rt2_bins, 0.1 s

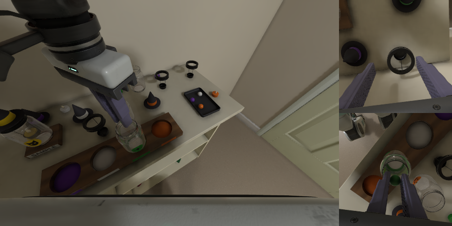R 309 121 1072, 1 0 -100, 45 89 0, 21. L 360 661 1046, 0 -1 -100, -50 87 -1, 80. Base. Head 0 52. Camera 145 0 1308, 61 0 -79, 0 -100 0

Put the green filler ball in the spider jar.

0 128 128 128 128 128 128 217 128 129 128 128 128 128 96 128 128 128 128 128
